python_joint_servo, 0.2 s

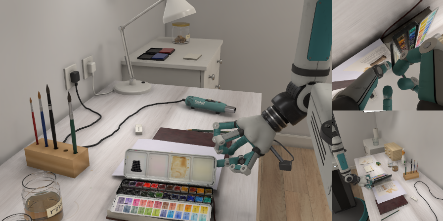R joints -38 45 133 -69 -46 7, 271 376 82, -20 70 -69, -9 69 72, 20, tips 0 0 146, 26 -8 109, 16 21 108, -16 22 109, -26 -8 109. Torso joints 723. Camera -465 314 519, 89 24 -38, 26 -97 0
arm.servo_j([-0.657, 0.792, 2.327, -1.206, -0.801, 0.129])
arm.gripper.move(0.020)
arm.move_thumb(0.000, 0.000, 0.146)
arm.move_index(0.026, -0.008, 0.109)
arm.move_middle(0.016, 0.021, 0.108)
arm.move_ring(-0.016, 0.022, 0.109)
arm.move_little(-0.026, -0.008, 0.109)
torso.move(0.723)

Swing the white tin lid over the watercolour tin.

arm.servo_j([-0.709, 0.730, 2.393, -1.153, -0.780, 0.125])
arm.move_thumb(0.000, 0.001, 0.146)
arm.move_index(0.025, -0.008, 0.109)
arm.move_middle(0.016, 0.022, 0.108)
